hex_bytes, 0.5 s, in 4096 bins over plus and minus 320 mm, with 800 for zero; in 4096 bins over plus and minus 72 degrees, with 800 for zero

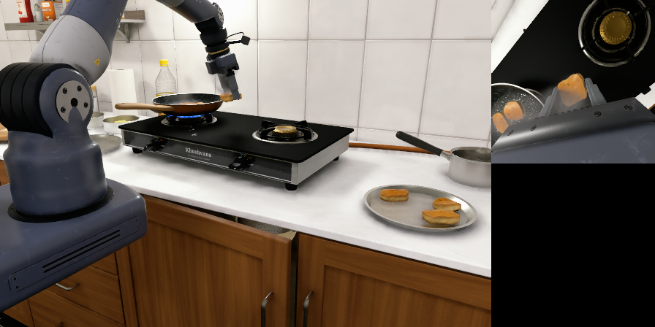R -44 175 1153, 26 96 14, 46 1 -89, 48. Base. Camera 1242, 0 33 95, 100 1 0

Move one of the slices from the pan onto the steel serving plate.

82986881A7FB81181B928800800800
